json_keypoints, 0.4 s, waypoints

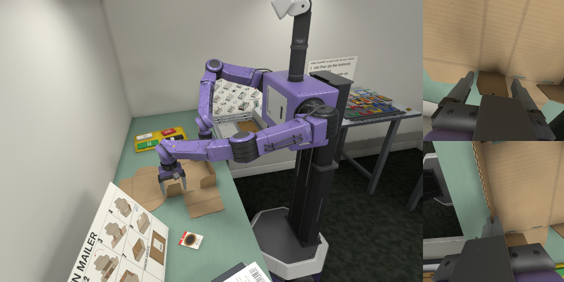R 444 -89 860, 2 0 -100, 100 9 2, 4. L 625 79 848, 0 0 -100, -99 -10 0, 85. Base. Camera 554 898 1555, -12 -85 -51, -98 18 -7
{"right": {"points": [441.7, -89.1, 980.2, 432.2, -89.8, 860.0, 455.8, -87.6, 860.5]}, "left": {"points": [625.0, 79.4, 968.2, 572.7, 73.7, 848.3, 677.0, 84.5, 848.2]}, "base": [0.0, 0.0, 0.000]}

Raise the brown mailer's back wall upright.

{"right": {"points": [441.7, -89.7, 975.0, 431.4, -90.8, 855.0, 451.3, -88.9, 854.9]}, "left": {"points": [618.7, 80.7, 967.5, 566.4, 75.4, 847.6, 670.7, 86.2, 847.4]}, "base": [-0.1, 0.0, 0.000]}
